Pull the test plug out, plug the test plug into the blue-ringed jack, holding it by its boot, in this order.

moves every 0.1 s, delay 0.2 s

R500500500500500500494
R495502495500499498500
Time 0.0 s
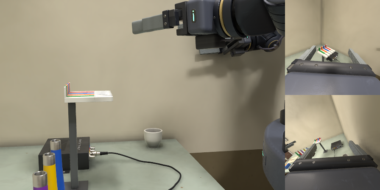C508 R553492499403509477481533593110e647426480 L507488387430507571571497570110e594424364

R487504487501497495483
R476508476502493492500
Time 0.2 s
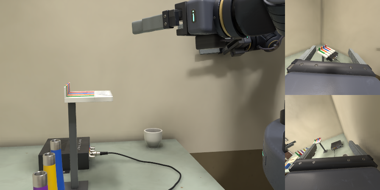C508 R552492499403510477481533592110e647426480 L507488387430507571571497570110e594424363

R467511468502490488475
R463511464503489485500
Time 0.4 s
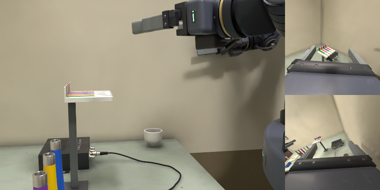C508 R547494494405516472479533592093e647426482 L507488387430507571571497570110e594424363

R463510463505488485489
R465511464506489485500
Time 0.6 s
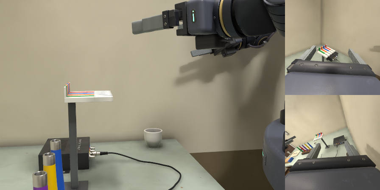C508 R539496486410526465475534591081e645427487 L507488387430507571571497570110e594424363

R467512466506489484489
R468514468507490484500
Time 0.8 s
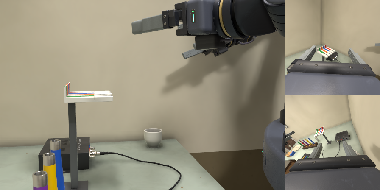C508 R532498479417537459471533590070e641427492 L507488387430507571571497570110e594424363

R470517471508492486500
R470523474509495487488
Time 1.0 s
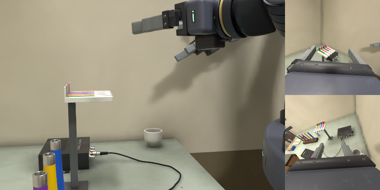C508 R525501472425548455468532589059e634428498 L507488387430507571571497570110e594424363

R469531477511498488500
R468538481512500489489
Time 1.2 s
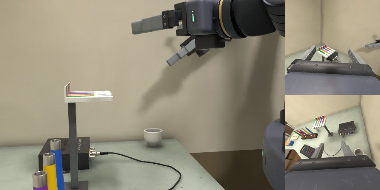C508 R519506467432558455467530589047e624429503 L507488387430507571571497570110e594424363

R470543486511503492500
R470545491511505494494
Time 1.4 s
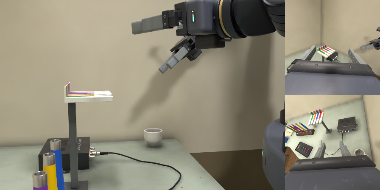C508 R512514462437567460468524592036e611430502 L506488387430507571571497570110e594424364

R469548493511506495500
R468546495510506496500
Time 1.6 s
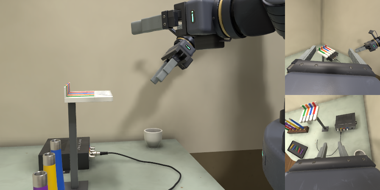C508 R506524460439573468472519594030e599431496 L506488387430507571571497570110e594424364

R467546497509506496500
R467544497508506495500
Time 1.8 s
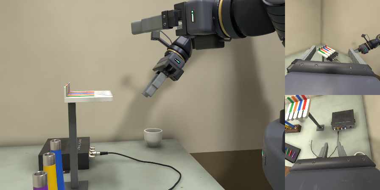C508 R498533459441577475476513596030e588433488 L506488387430507571571497570110e594424364

R467544497508505495500 L502499500
R468542496507504494500
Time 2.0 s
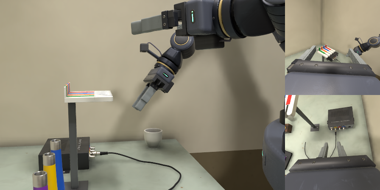C508 R491542458442580482480508598030e577438479 L506488387430507571571497570110e594424364

R474536497506502494500
R480530498504501495500
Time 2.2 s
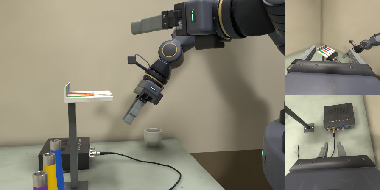C508 R484551457445583488483503598030e568444469 L506488387430507571571497570110e594424364

R488522499502501498500
R493515500
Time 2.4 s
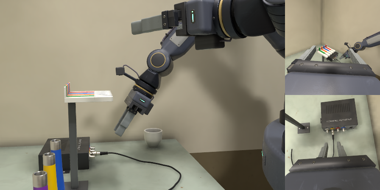C508 R479558456449585491484501599030e563450463 L506488387430507571571496570110e594424364

R497508501
R499503501500500500500
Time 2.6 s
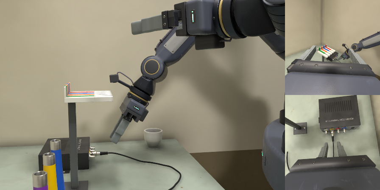C508 R478562456449586492484500599030e560453462 L506488387430507571571496570110e594424364

R500500500
hold
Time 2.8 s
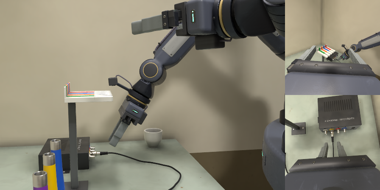C508 R477563456449586492484500599030e560454462 L506488387430507571571497570110e594424364

hold
hold
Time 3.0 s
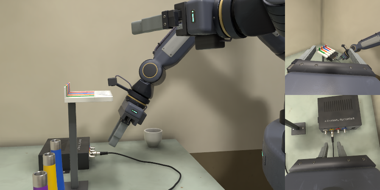C508 R477563456449586492484500599030e559454462 L506488387430507571571497570110e594424364

hold
hold
R503499501
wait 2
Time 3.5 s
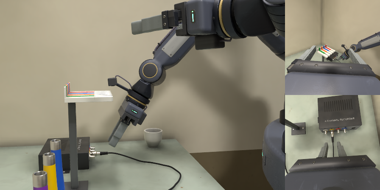C508 R477563456449586492484500599030e560454462 L506488387430507571571497570110e594424364

hold
R498505500
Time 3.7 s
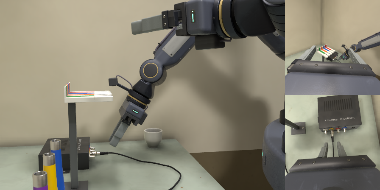C508 R477563456449586492484500599030e560454462 L506488387430507571571497570110e594424364

R495511500
R494515500
R493515500
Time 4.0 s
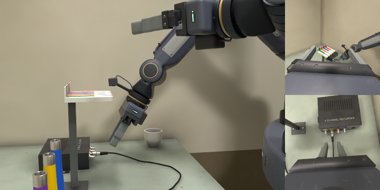C508 R477564456449586492484500599030e558456462 L506488387430507571571497570110e594424364

R494513500
R495510499
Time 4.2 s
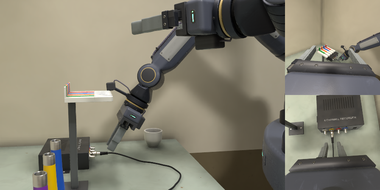C508 R475567456449586492484500599030e556459462 L506488387430507571571496570110e594424364

R497507499
R498504500
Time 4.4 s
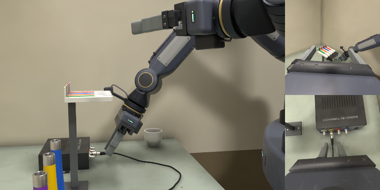C508 R474570455449586492484500599030e554461462 L506488387430507571571496570110e594424364

hold
hold
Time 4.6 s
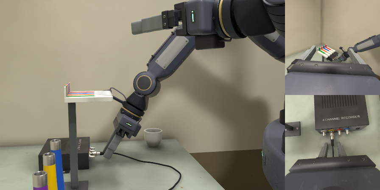C508 R473572455449586492484500599030e554462461 L506488387430507571571497570110e594424364

R501499500500500500470
hold
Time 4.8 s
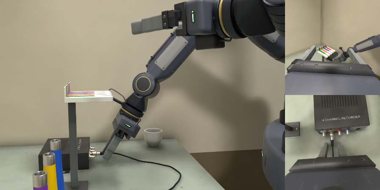C508 R473572455449586492484500599030e554462462 L506488387430507571571497570110e594424364

hold
hold
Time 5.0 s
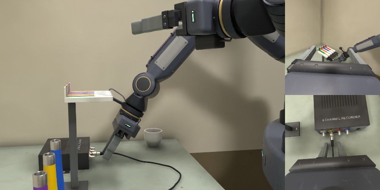C508 R472572455449586492484500599027e554462461 L506488387430507571571497570110e594424364

hold
hold
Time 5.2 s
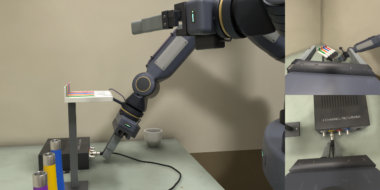C508 R472572455449586492484500599008e554462461 L506488387430507571571497570110e594424364

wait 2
R503499501
R504499501
R505500501
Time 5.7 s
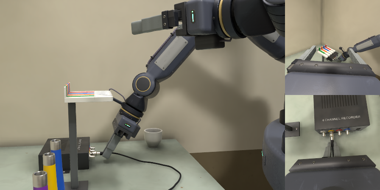C508 R472572455449586492484500599008e554462461 L506488387430507571571497570110e594424364

R507500501
R508499501
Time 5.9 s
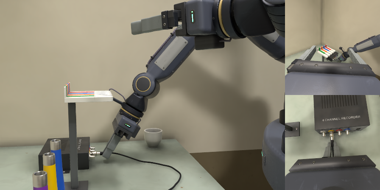C508 R472572455449586492484500599008e554462462 L506488387430507571571496570110e594424364

R508499501
R508499501
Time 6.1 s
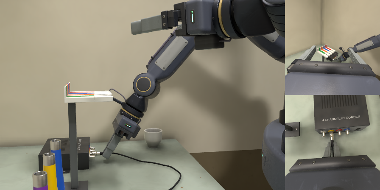C508 R473572455449585492484500599008e554462462 L506488387430507571571496570110e594424364

R506499501
R506499502
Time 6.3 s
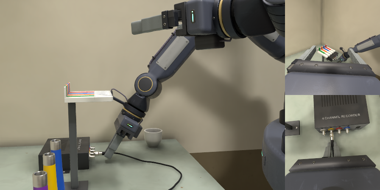C508 R475572455449586492484500599008e554461462 L507488387430507571571497570110e594424364

R506499502
R505499501
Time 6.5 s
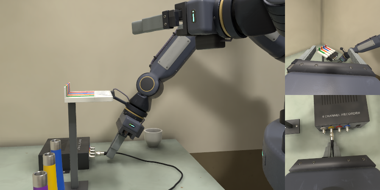C508 R476572456449586492484500599008e555460463 L506488387430507571571497570110e594424364

hold
hold
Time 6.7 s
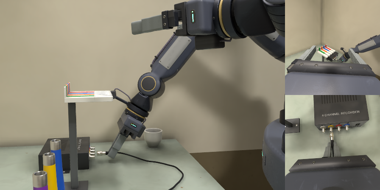C508 R477572456449586492484500599008e555460463 L506488387430507571571497570110e594424364

hold
R500499509
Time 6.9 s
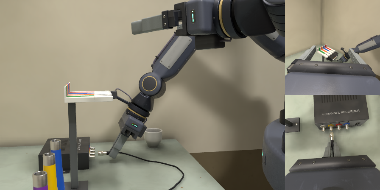C508 R477572456449586492484500599008e555460463 L506488387430507571571497570110e594424364

R499499517
R497499524
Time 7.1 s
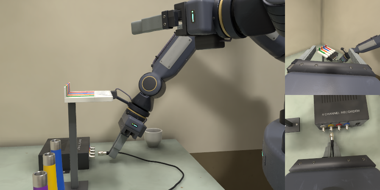C508 R477572457449586492484500599008e555460464 L506488387430507571571496570110e594424364

R496499525
R496499521
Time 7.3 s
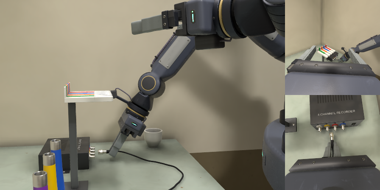C508 R476572462449586492484500599008e555460468 L506488387430507571571497570110e594424364

R497499516
R497498509
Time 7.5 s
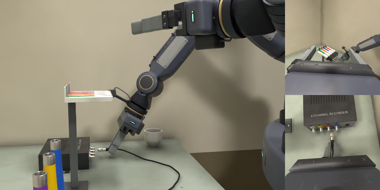C508 R475572466449586492484500599008e554461472 L506488387430507571571497570110e594424364

R498499504
hold
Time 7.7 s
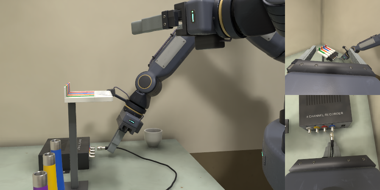C508 R474572468449586492484500599008e554461474 L506488387430507571571497570110e594424364

hold
hold
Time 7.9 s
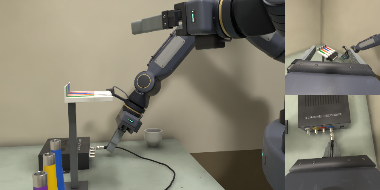C508 R474572469449586492484500599008e554461474 L506488387430507571571497570110e594424364

R500499500
R498499500
R497499500
R496499499
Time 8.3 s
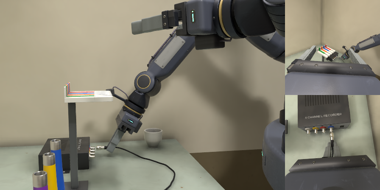C508 R474572468449586492484500599008e554462473 L506488387430507571571497570110e594424364

R496498499
R496498499
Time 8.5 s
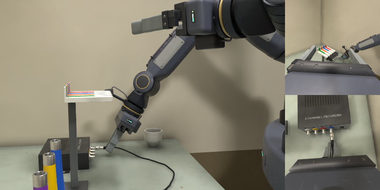C508 R473572468449586492484500599008e553462473 L506488387430507571571497570110e594424364

R495498499
R494498499
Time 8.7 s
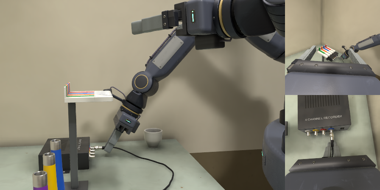C508 R472572468450586492484500599008e553462472 L506488387430507571571497570110e594424364

R492497499
R491497499
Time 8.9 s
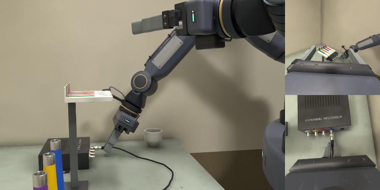C508 R472572468450586492484500599008e553463472 L507488387430507571571497570110e594424364

hold
R493498499
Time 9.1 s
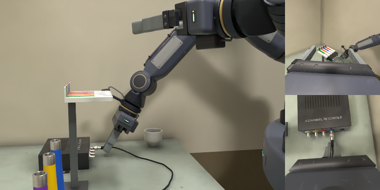C508 R471572468451587492484500599008e553463471 L507488387430507571571497570110e594424364

R497498500
R500498500
